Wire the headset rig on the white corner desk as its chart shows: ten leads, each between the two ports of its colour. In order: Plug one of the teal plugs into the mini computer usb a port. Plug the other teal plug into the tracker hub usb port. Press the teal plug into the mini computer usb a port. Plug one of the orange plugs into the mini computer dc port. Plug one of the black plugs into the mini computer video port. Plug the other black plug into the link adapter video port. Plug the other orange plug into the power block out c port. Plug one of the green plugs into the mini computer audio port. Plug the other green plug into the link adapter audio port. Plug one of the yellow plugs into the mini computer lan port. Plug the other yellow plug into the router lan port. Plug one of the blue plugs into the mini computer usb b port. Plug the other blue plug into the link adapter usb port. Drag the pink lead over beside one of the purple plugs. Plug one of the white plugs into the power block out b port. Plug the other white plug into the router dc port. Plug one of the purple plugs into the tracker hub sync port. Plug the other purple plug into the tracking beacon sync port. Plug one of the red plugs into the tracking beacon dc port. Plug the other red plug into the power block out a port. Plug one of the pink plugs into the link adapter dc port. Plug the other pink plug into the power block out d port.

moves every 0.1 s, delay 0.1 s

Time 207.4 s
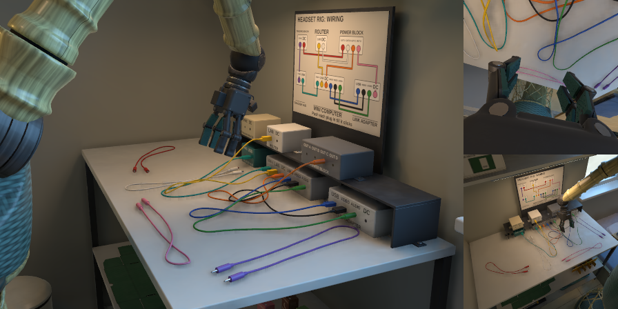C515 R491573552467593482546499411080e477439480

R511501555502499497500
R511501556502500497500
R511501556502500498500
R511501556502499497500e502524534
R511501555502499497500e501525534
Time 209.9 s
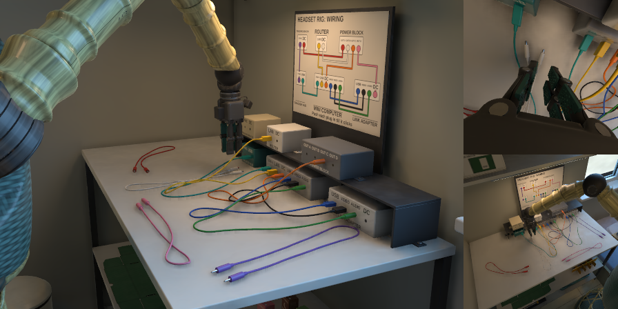C515 R499596620502600501543500410023e461466530

R499527500
R499526500
R500524500
R500520500
R500514500
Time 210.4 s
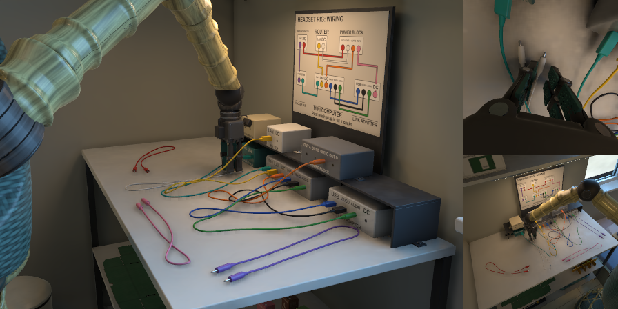C515 R499609620502600501543500410023e463474534

R500508500
R500504500
hold
hold
R500501500500500500490
R500501500500500500490
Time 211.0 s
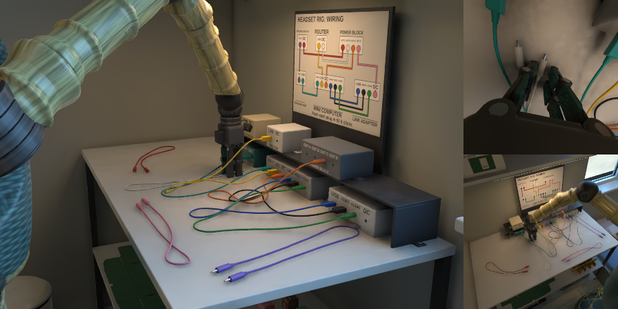C515 R499611620502600501543500410023e464475535

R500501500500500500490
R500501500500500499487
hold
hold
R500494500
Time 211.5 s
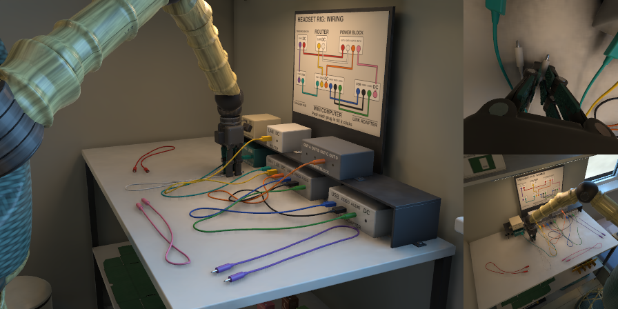C515 R499611620502600501543500410011e463475535

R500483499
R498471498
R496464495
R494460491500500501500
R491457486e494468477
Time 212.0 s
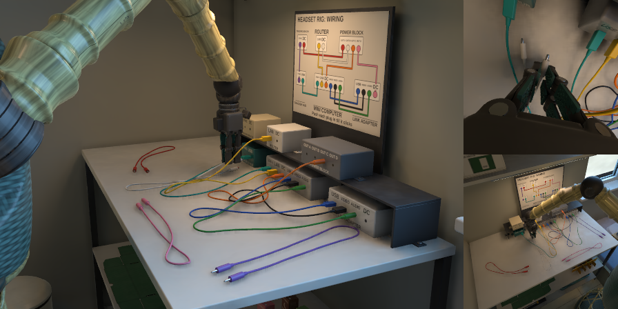C515 R498596618503600501543500410012e460465529

R490455480499501501500e492465474
R492454475
R498460469
R507470462500501501500
R516480456
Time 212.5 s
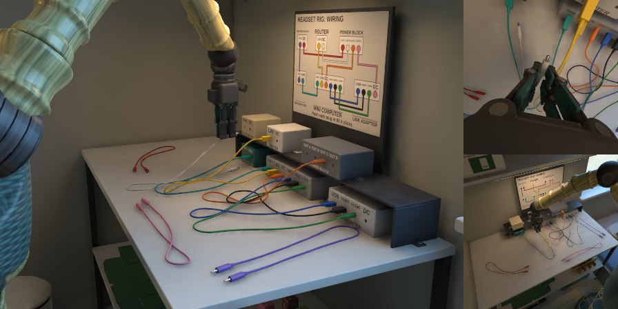C515 R496575603502600501542500409011e457446513

R522489453
R525495453
R527499454e516490470
R528503454499501500500e517492472
R529505455e517494473
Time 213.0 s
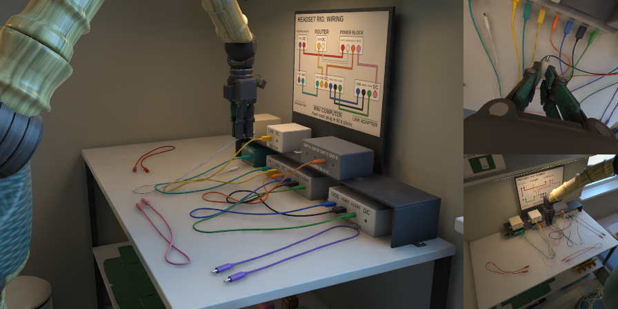C515 R510572578501600501541501409011e465438495

R529505456e517496473
R528505456499500499500e516497473
R528505456
R528505459
R526508465
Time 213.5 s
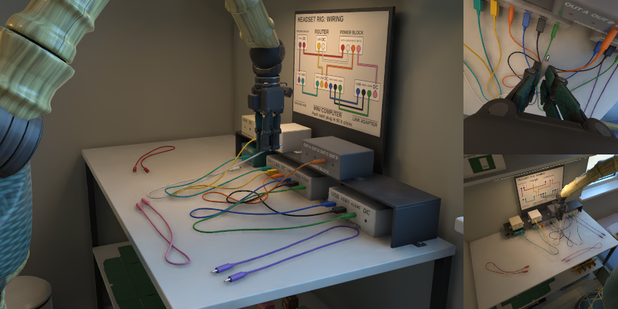C515 R525575555502600501541500409011e475437480

R524512476
R521512489
R519508500
R513504505
R505502503
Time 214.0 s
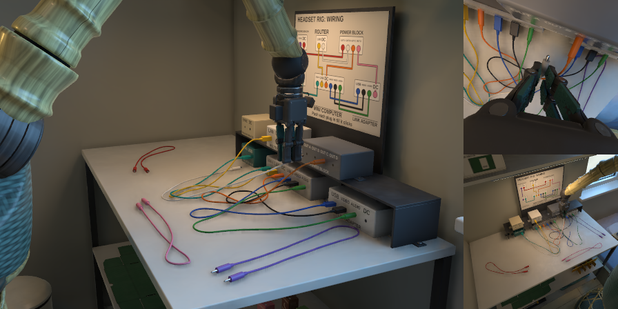C515 R536580549502600501541500409011e482441479

hold
hold
hold
hold
R503498503497501508500
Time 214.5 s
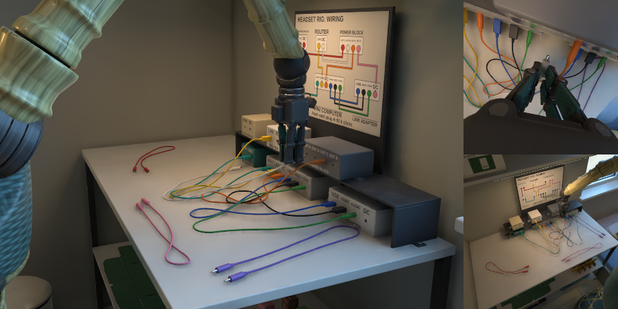C515 R537580550502600501541500409011e482441479

R506496505494501515500
R508498505493500517500
R507499503494499514500
R502498502497500509500
hold
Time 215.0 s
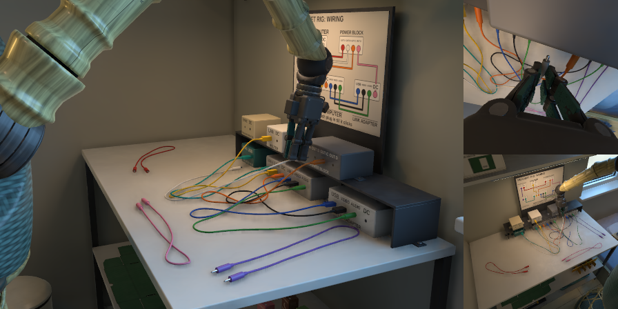C515 R540579552479597491541500409011e493452479

R499499500
hold
hold
R506501502499500500500
R511502504
R512502505
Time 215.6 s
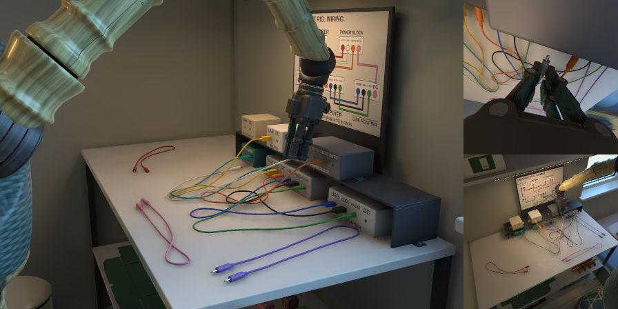C515 R541579552478597490540500409011e494454481

R509501504
R507499504
R507499504500499499500
R508500504
R509500504
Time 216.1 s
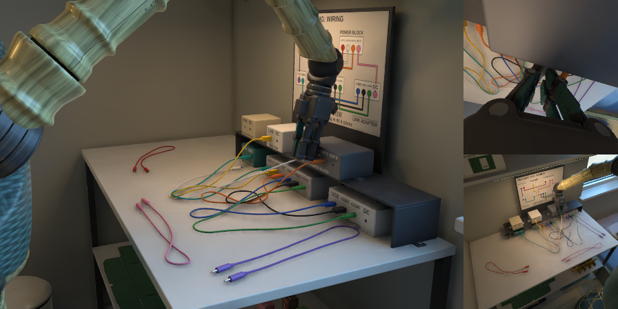C515 R545580554478597489541499409011e496457483

R508500504
hold
hold
R502499502e502500497
R499499501
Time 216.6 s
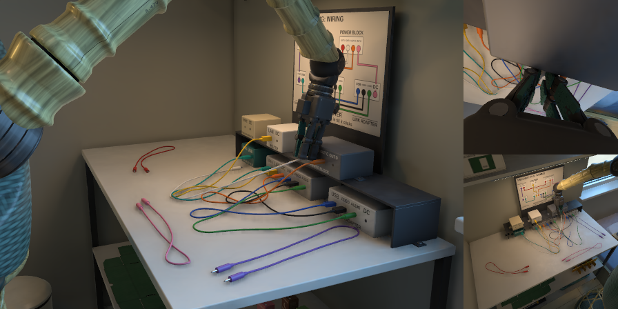C515 R546580554478597489541499409011e497457482

R499499500
hold
hold
R499499500500500500510
hold
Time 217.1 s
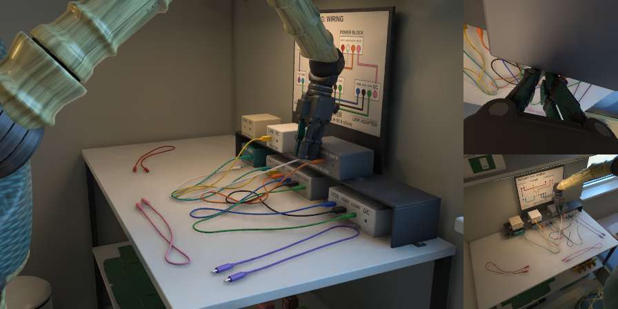C515 R546580554478597490541499409011e497456482

hold
hold
R497495501
R493485503
R487482513500499500540
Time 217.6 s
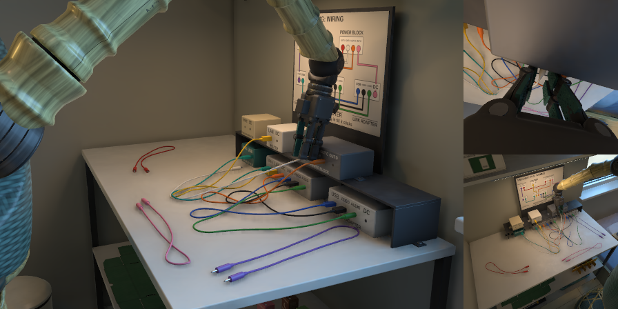C515 R545578554478597490541499409021e495455481

R480489529500497500540
R477497542500496500540
R475500548500496500540
R474500549500496501519
R473499550500495501500
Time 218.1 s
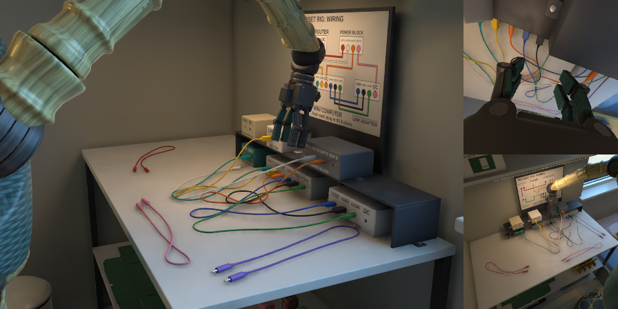C515 R534574573479597488546499411080e488457496

R473500550500495500500e490514532
R473500551500495500500
R473500549501496500500
R474500550501496500500
R473500550500495500500
